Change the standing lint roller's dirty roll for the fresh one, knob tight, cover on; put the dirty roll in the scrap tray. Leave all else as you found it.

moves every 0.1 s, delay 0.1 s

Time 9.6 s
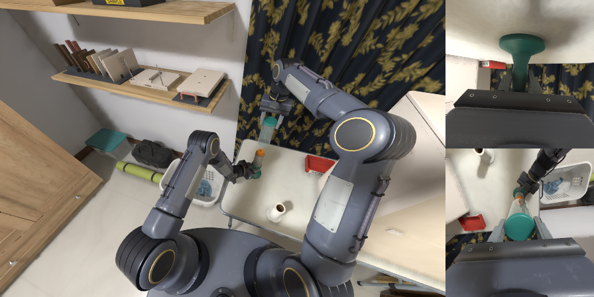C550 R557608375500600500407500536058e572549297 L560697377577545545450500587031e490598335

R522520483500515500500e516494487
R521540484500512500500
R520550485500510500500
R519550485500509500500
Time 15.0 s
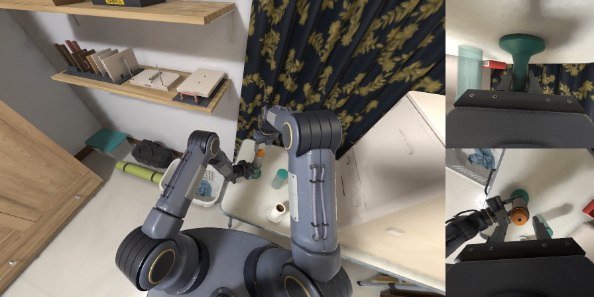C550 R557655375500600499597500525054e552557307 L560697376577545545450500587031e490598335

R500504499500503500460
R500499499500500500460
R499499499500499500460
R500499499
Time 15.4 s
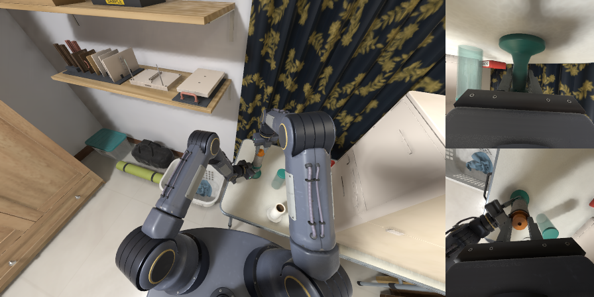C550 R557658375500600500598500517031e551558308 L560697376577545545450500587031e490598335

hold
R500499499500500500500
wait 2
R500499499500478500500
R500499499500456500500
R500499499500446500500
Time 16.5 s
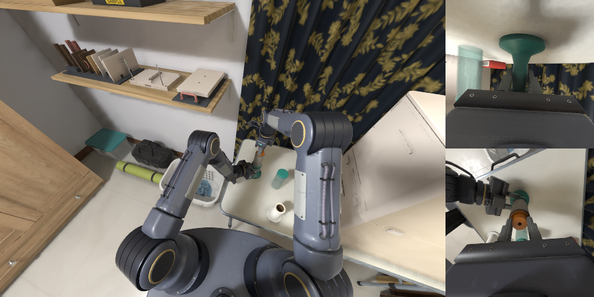C550 R557658375500600500547500588031e559558308 L560697376577545545450500587031e490598335

R499499499500445500500
R499499499500445500500
R499499499500446500500
R500499499500446500500
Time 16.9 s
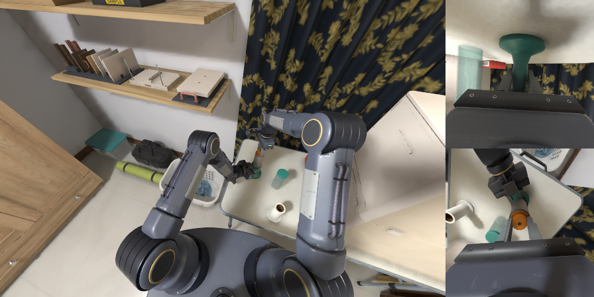C550 R557658375500600500469500595031e566558308 L560697376577545545450500587031e490598335

R500499499500446500500
R499499499500446500500
R499499499500446500500
R499499499500445500500
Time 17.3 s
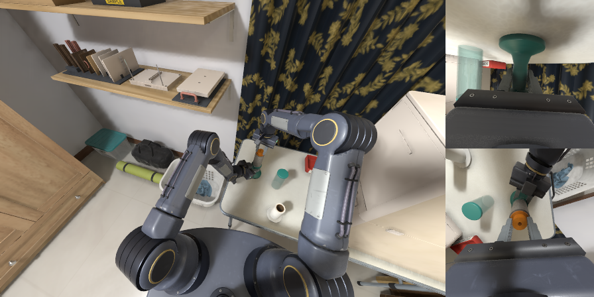C550 R557658375500600500411500545031e572560308 L560697376577545545450500587031e490598335

R500499499500445500500
R499499499500445500500
R499499499500445500500
R499499499500445500500
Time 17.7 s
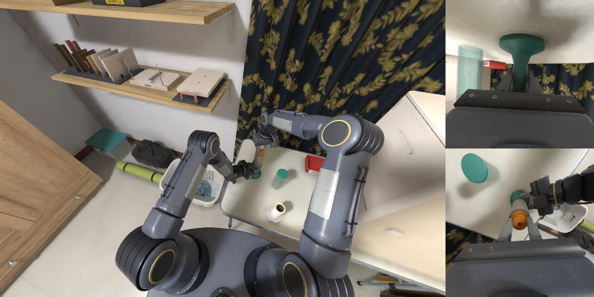C550 R557658375500600500405500468031e578562309 L560697376577545545450500587031e490598335

R500499499500445500500
R499499499500445500500
R499499499500446500500
R499499499500446500500e514511503
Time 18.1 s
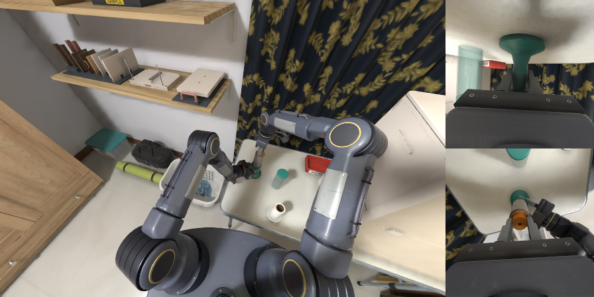C550 R557658375500600500457500410031e583565309 L560697376577545545450500587031e490598335

R500499499500446500500
R500499499500445500500
R499499499500445500500
R499499499500445500500
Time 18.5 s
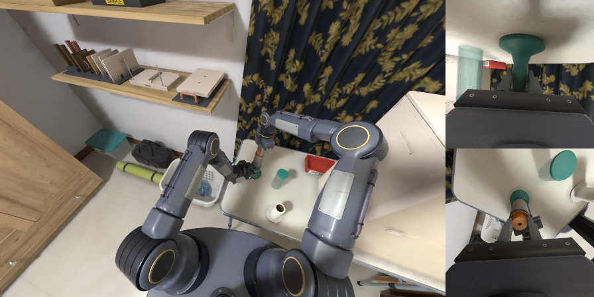C550 R557658375500600500534500406031e589569310 L560697376577545545450500587031e490598335

R499499499500446500500
R499499499500446500500
R499499499500445500500
R499499499500446500500
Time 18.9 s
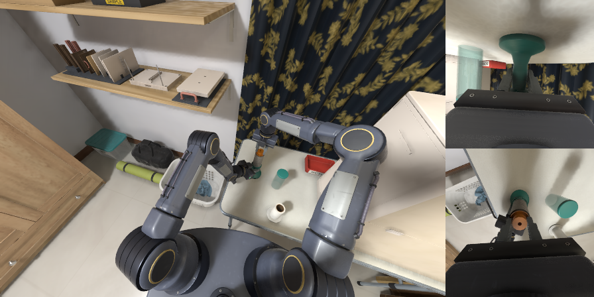C550 R557658375500600500591500459031e593572310 L560697376577545545450500587031e489598335

R499499499500448500513
R500499499500467500500e507510502
hold
hold
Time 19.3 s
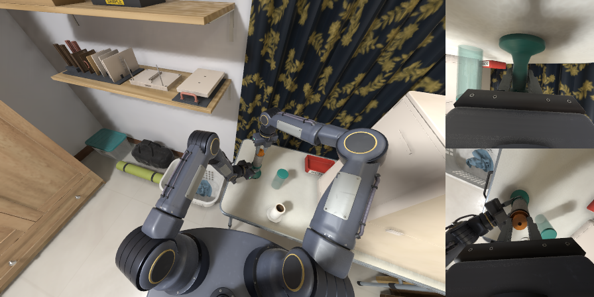C550 R557657375500600500597500525033e596576311 L560697376577545545450500587031e489598335

R499500499500500500500
hold
hold
hold
R499499499500524500500
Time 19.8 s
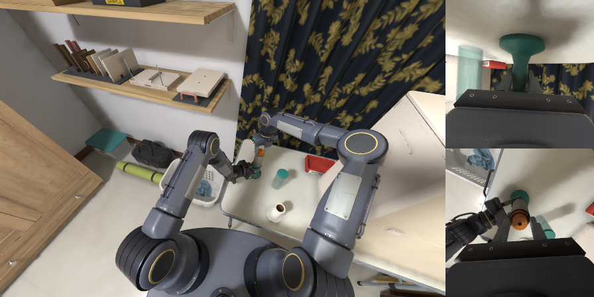C550 R557657375500600500597500526044e596576311 L560697376577545545450500587031e490598335

R499499499500547500500
R499499499500558500500
R500499499500559500500
R500499499500558500500
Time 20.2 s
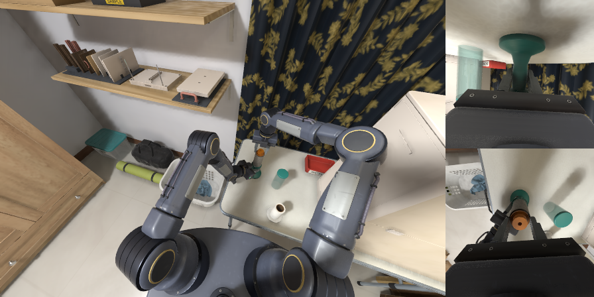C550 R557658375500600499593500462044e594573311 L560697377577545545450500587031e490598335

R500499500500558500500
R499499499500558500500
R499499499500558500500
R500499499500558500500e490494500
